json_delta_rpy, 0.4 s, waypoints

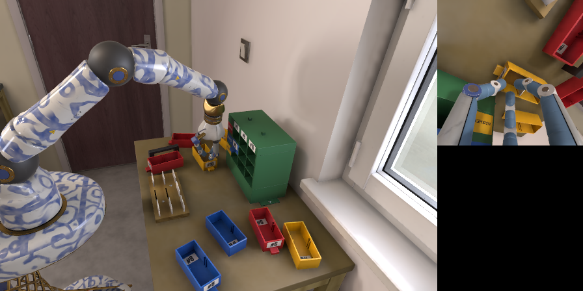R 593 137 61, -2 14 -99, -12 98 14, 17, tips 0 -17 146, 14 9 146, -14 8 146. Base. Camera 347 -651 619, 28 80 -53, 95 -31 4

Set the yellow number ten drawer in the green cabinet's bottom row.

{"arm": {"position": {"x": 1.1, "y": -11.8, "z": -9.1}, "rotation": {"roll": -0.7, "pitch": 0.1, "yaw": -0.2}, "thumb": {"thumb_x": 0.0, "thumb_y": -0.5, "thumb_z": 0.0}, "index": {"index_x": 0.3, "index_y": 0.1, "index_z": 0.0}, "middle": {"middle_x": -0.3, "middle_y": 0.2, "middle_z": 0.0}}}
